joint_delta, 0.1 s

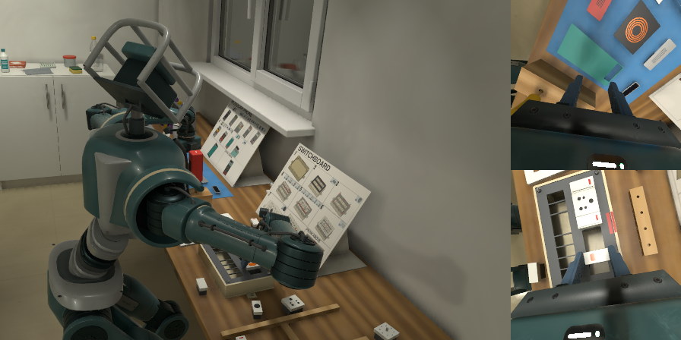R joints 92 60 -113 131 -90 44 -24, 328 -109 61, 1 53 -85, 100 -1 0, 44. L joints 115 102 -111 120 -93 95 -47, 299 457 117, 0 0 -100, 91 41 0, 48. Torso joints 271. Base. Camera -194 -1115 814, 41 83 -38, 91 -41 9

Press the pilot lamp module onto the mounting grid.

R503497502498508506499515 L500500499500499499500500 B500500500
